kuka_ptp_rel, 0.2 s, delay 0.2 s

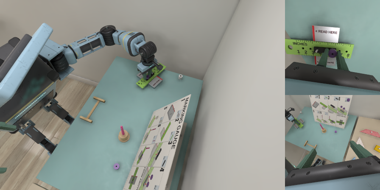R joints 145 39 -47 107 -76 103 34, 433 -145 381, 46 45 -76, 69 -72 0, 110. L joints 121 76 -76 90 -91 101 -4, 488 526 52, 1 0 -100, -30 -96 0, 26. Torso joints 310. Base. Camera 831 -50 862, -30 46 -84, 84 55 0

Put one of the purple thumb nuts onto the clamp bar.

L: PTP_REL {A1 -0.17, A2 0.00, A3 0.21, A4 0.01, A5 -0.02, A6 0.04, A7 -4.26}
L: GRIP(0.1)
